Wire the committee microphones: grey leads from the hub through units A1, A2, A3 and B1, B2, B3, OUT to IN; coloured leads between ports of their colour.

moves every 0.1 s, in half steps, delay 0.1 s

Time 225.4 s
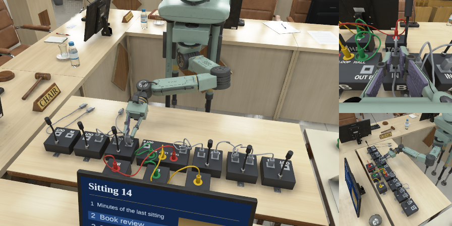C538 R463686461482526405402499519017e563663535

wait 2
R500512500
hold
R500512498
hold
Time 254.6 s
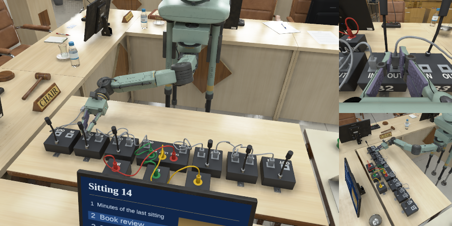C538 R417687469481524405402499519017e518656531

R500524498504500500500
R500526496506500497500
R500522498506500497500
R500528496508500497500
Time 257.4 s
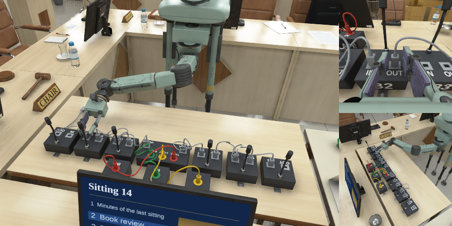C538 R417690469482526405402498518032e517658531

R507486536502500500500
R511478553506500497500
R510474565510500497500
R506470572518500496500e505466510
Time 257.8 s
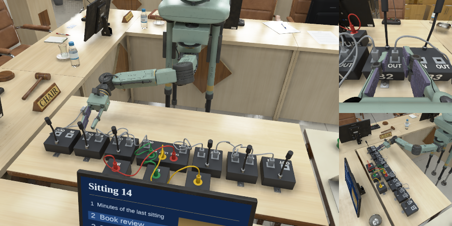C538 R419686480482530406402498519032e520654531

R500466572526500494500
R496466573532500493500
R494468569536500493500
R494472563535500491500
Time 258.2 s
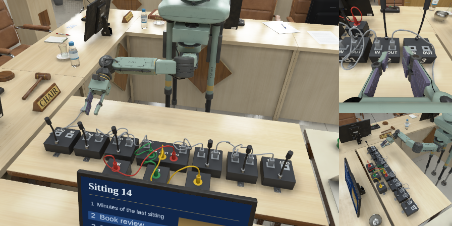C538 R419679495483550415402498519032e519647534

R492470565535500491500
R492472567536500493500
R494474567534500493500
R493478559532500493500
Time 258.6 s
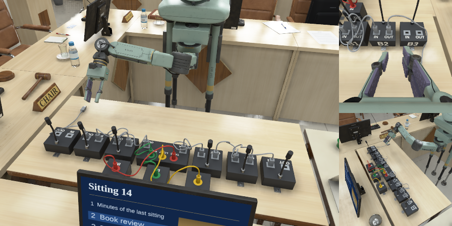C538 R417673509486571431402499519032e514644536

R495478553528500494500
R496484541522500494500
R496488528514500497500
R497494516508500497500
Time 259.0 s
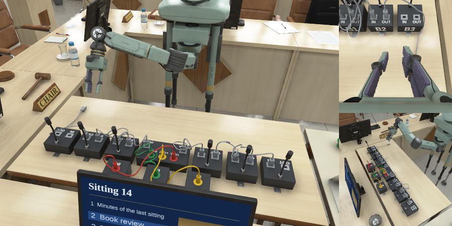C538 R416669518489582443402500519032e509642538

hold
hold
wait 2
B504500500
B516500501
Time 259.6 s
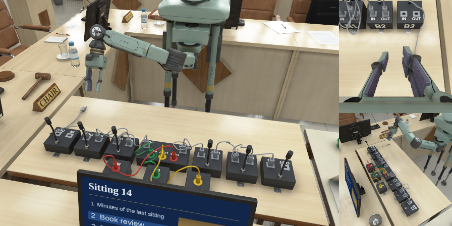C538 R416669519490582444402501519032e508642538

B528499502
B532499503
B523499502
hold
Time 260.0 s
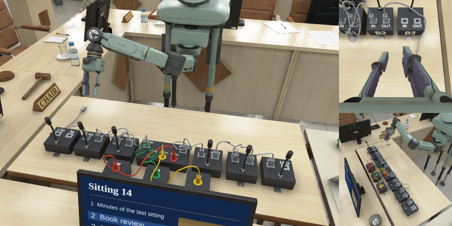C538 R415670506490583444402501518032e507642526

hold
hold
hold
hold
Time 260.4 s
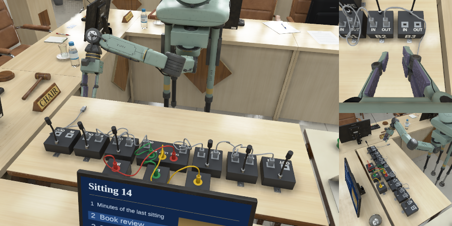C538 R415669507490582444402501519032e507642526

hold
R493504507506500500500
R485510515514500497500
R478514526520500496500
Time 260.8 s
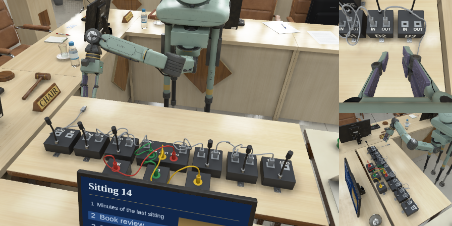C538 R414670508490584447402500519032e505643527

R474516530526500496500
R469518537530500494500
R465522539534500493500
R463522541536500493500
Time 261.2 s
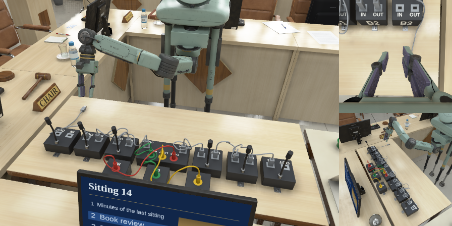C538 R407674516495594468402501519032e495646529

R463524539536500495500
R465524539534500495500e453514518
R467524539532500495500e456504522
R469520537530500496500
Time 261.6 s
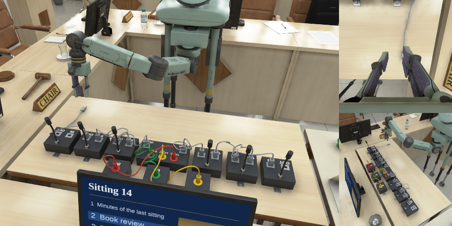C538 R399679524499600493402500519032e484649533

R471518533528500496500
R478514524522500496500
R485512517516500497500
R493506509
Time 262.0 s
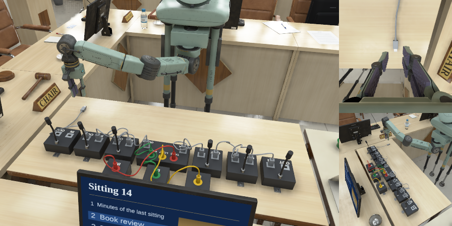C538 R394682529502600508402500519032e477652537

hold
hold
hold
R502514494506502500500e502502498
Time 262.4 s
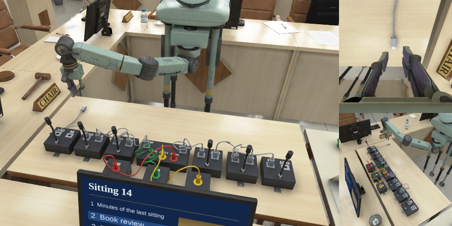C538 R394683530502599510402500519032e476653537

R503530488512502499500e502508494
R503548482518500497500e496522494
R503560482522500496500e490534495
R503566488518500497500e495528492
